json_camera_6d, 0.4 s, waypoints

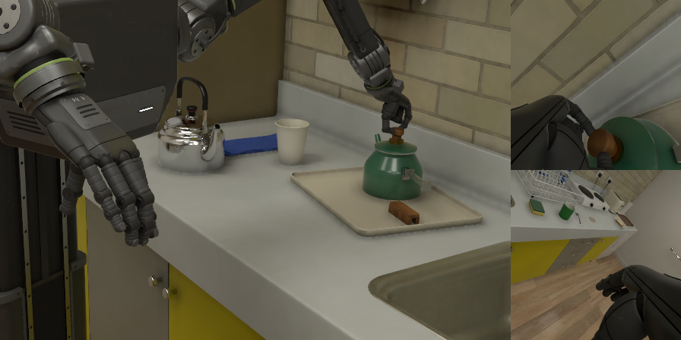R -139 44 778, -4 95 32, 84 20 -50, 81, tips 13 -10 103, 18 89 104, 3 90 105, -11 90 102, -24 88 86. L 310 -82 1842, -3 95 32, -73 20 -66, 14, tips 17 -21 91, 14 -57 91, 5 -38 53, -8 -36 47, -19 -36 43. Base. Camera 626, 4 -95 -31
{"right": {"position": [-0.139, 0.044, 0.778], "rotation": [0.542, -0.248, 0.803, 0.840, 0.200, -0.505], "gripper": 0.081, "thumb": [0.013, -0.010, 0.103], "index": [0.018, 0.089, 0.104], "middle": [0.003, 0.090, 0.105], "ring": [-0.011, 0.090, 0.102], "little": [-0.024, 0.088, 0.086]}, "left": {"position": [0.310, -0.082, 1.842], "rotation": [0.684, 0.253, -0.684, -0.729, 0.195, -0.656], "gripper": 0.014, "thumb": [0.017, -0.021, 0.091], "index": [0.014, -0.057, 0.091], "middle": [0.005, -0.038, 0.053], "ring": [-0.008, -0.036, 0.047], "little": [-0.019, -0.036, 0.043]}, "base": [0.000, 0.000, 0.000]}

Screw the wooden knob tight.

{"right": {"position": [-0.138, 0.043, 0.779], "rotation": [0.542, -0.246, 0.804, 0.840, 0.200, -0.505], "gripper": 0.081, "thumb": [0.013, -0.010, 0.103], "index": [0.018, 0.089, 0.104], "middle": [0.003, 0.090, 0.105], "ring": [-0.011, 0.090, 0.102], "little": [-0.024, 0.088, 0.086]}, "left": {"position": [0.312, -0.081, 1.843], "rotation": [0.614, 0.267, -0.743, -0.789, 0.171, -0.591], "gripper": 0.000, "thumb": [0.017, -0.046, 0.078], "index": [0.019, -0.033, 0.077], "middle": [0.005, -0.037, 0.053], "ring": [-0.008, -0.036, 0.047], "little": [-0.018, -0.036, 0.043]}, "base": [0.000, 0.000, 0.000]}
